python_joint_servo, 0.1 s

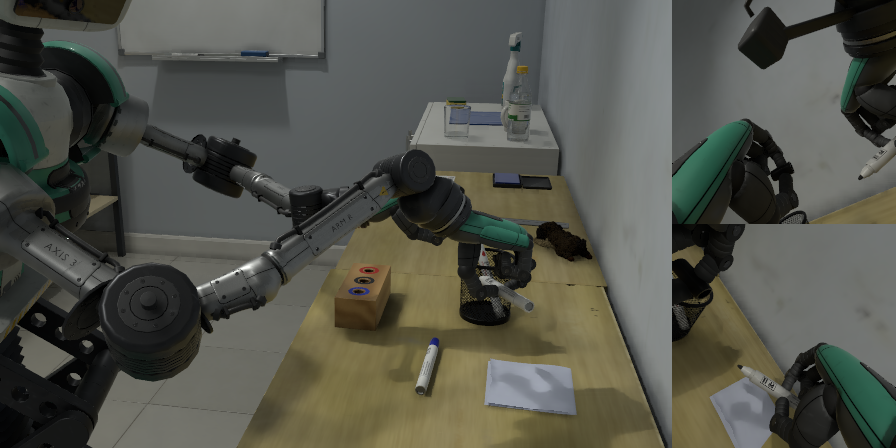R joints 69 26 -43 83 31 -68 21, 715 -138 871, 22 -5 -97, 95 24 20, 1, tips 18 35 106, 19 57 108, 6 45 62, -10 43 56, -22 41 51. L joints 72 27 -76 99 -32 -61 91, 683 -1 923, 85 -10 -52, -52 3 -85, 1, tips 19 -35 106, 19 -55 107, 6 -45 63, -10 -42 56, -22 -41 51. Torso joints 161. Base. Camera 473 -1024 1259, 3 95 -31, 100 -3 0
right.servo_j([1.208, 0.461, -0.747, 1.452, 0.537, -1.194, 0.362])
right.gripper.move(0.001)
right.move_thumb(0.018, 0.035, 0.106)
right.move_index(0.019, 0.057, 0.108)
right.move_middle(0.006, 0.045, 0.062)
right.move_ring(-0.010, 0.043, 0.056)
right.move_little(-0.022, 0.041, 0.051)
left.servo_j([1.254, 0.474, -1.319, 1.721, -0.564, -1.073, 1.596])
left.gripper.move(0.001)
left.move_thumb(0.019, -0.035, 0.106)
left.move_index(0.019, -0.055, 0.107)
left.move_middle(0.006, -0.045, 0.063)
left.move_ring(-0.010, -0.042, 0.056)
left.move_little(-0.022, -0.041, 0.051)
torso.move(0.161)
base.move(0.000, 0.000, 0.000)

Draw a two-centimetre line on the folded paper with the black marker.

right.servo_j([1.230, 0.458, -0.809, 1.398, 0.473, -1.149, 0.272])
right.gripper.move(0.000)
right.move_thumb(0.021, 0.055, 0.094)
right.move_index(0.023, 0.036, 0.093)
right.move_middle(0.006, 0.045, 0.063)
right.move_ring(-0.010, 0.044, 0.055)
right.move_little(-0.021, 0.041, 0.052)
left.servo_j([1.254, 0.468, -1.319, 1.716, -0.565, -1.082, 1.590])
left.gripper.move(0.000)
left.move_thumb(0.021, -0.055, 0.093)
left.move_index(0.023, -0.036, 0.093)
left.move_ring(-0.010, -0.043, 0.057)
